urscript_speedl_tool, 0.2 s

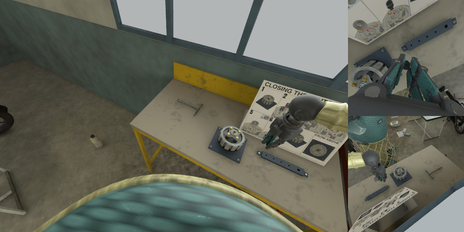R 430 587 328, 1 100 0, 24 0 -97, 15. Base. Camera 729, 0 77 63, 100 0 0

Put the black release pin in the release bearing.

speedl(in_tool([-0.178, -0.141, -0.065, 0.00, 0.00, 0.00]), a=5)
rq_move(236)
set_base([0.000, 0.000, 0.00])
